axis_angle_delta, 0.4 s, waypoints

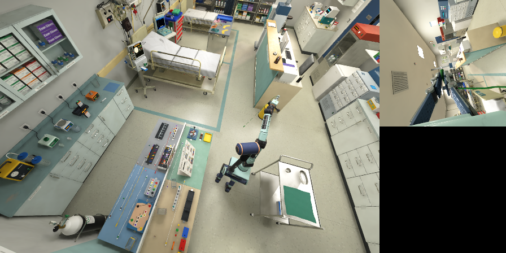R 686 -8 1704, 96 -27 1, 0 -1 -100, 10. Base. Camera -766 510 2764, 51 18 -84, 41 -91 5

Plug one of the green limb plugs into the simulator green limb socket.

position: 0.0 0.0 0.0; gripper: 0.0
base: 6.8 -2.9 -9.4
